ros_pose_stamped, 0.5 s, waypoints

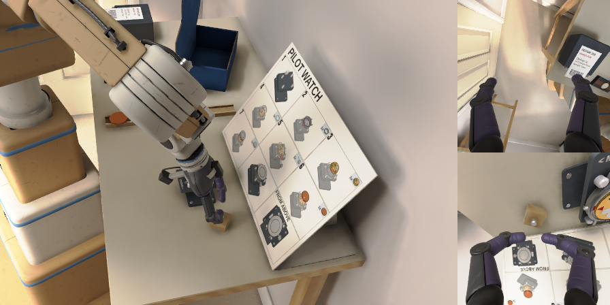R 237 -508 915, 31 -28 -91, 67 75 -1, 24, tips 0 -21 130, 0 20 131. L 445 448 1084, 0 0 -100, 0 -100 0, 126, tips 0 75 146, 0 -74 147. Base. Camera -158 -962 1693, 46 53 -71, 80 -59 8
right_pose: {position: {x: 0.2371, y: -0.5077, z: 0.9149}, orientation: {x: 0.348, y: 0.913, z: -0.079, w: 0.199}}
right_gripper: {position: 0.0236}
right_thumb: {thumb_x: 0.0000, thumb_y: -0.0206, thumb_z: 0.1301}
right_index: {index_x: 0.0000, index_y: 0.0196, index_z: 0.1306}
left_pose: {position: {x: 0.4446, y: 0.4482, z: 1.0837}, orientation: {x: 1.000, y: 0.000, z: -0.001, w: 0.000}}
left_gripper: {position: 0.1261}
left_thumb: {thumb_x: 0.0000, thumb_y: 0.0746, thumb_z: 0.1460}
left_index: {index_x: 0.0000, index_y: -0.0741, index_z: 0.1465}
base: {forward: 0.0000, left: 0.0000, turn_left: 0.000}

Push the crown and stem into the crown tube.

right_pose: {position: {x: 0.2367, y: -0.5064, z: 0.9115}, orientation: {x: 0.347, y: 0.913, z: -0.078, w: 0.201}}
right_gripper: {position: 0.0242}
right_thumb: {thumb_x: 0.0000, thumb_y: -0.0213, thumb_z: 0.1303}
right_index: {index_x: 0.0000, index_y: 0.0187, index_z: 0.1304}
left_pose: {position: {x: 0.4446, y: 0.4485, z: 1.0838}, orientation: {x: 1.000, y: 0.000, z: 0.000, w: 0.000}}
base: {forward: 0.0004, left: -0.0001, turn_left: 0.000}
